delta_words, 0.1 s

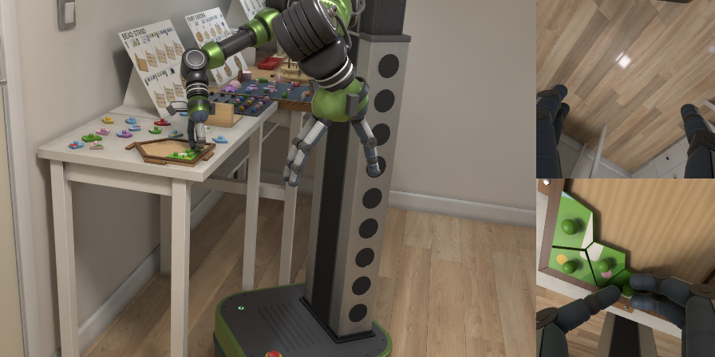R -160 573 1725, 2 100 -4, -27 4 96, 9, tips 0 -14 129, 12 13 130, -12 12 130. L 125 348 982, 0 100 0, 92 0 38, 126, tips 0 75 145, 12 -74 147, -12 -74 147. Base. Camera 589, 2 35 94, 100 -6 0

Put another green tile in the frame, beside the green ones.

R up 10 open 1t500501500i500501501m500500500 L right 0 tipaway 0 B500500500
